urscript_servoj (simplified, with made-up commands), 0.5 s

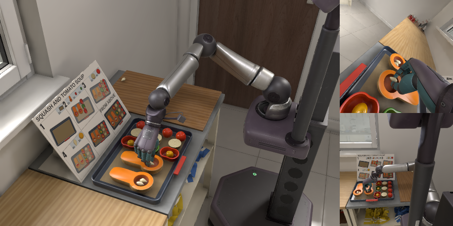R joints 4 68 77 87 -57 40 -16, 440 441 54, 0 5 -100, 1 100 5, 3, tips 15 34 124, 16 60 125, 6 44 70, -10 41 62, -21 40 57. Torso joints 556. Base. Camera 33 1331 1080, 27 -73 -63, -93 -36 1
servoj([0.0660, 1.1909, 1.3502, 1.5192, -0.9923, 0.7062, -0.2877])
rq_move(247)
set_thumb([0.015, 0.034, 0.124])
set_index([0.016, 0.060, 0.125])
set_middle([0.006, 0.044, 0.070])
set_ring([-0.010, 0.041, 0.062])
set_little([-0.021, 0.040, 0.057])
set_torso([0.556])
set_base([0.000, 0.000, 0.0000])

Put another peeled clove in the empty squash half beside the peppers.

rq_move(239)
set_thumb([0.015, 0.032, 0.125])
set_index([0.015, 0.063, 0.126])
set_middle([0.006, 0.044, 0.071])
set_ring([-0.010, 0.041, 0.063])
set_little([-0.021, 0.040, 0.056])
set_base([0.000, 0.000, 0.0001])
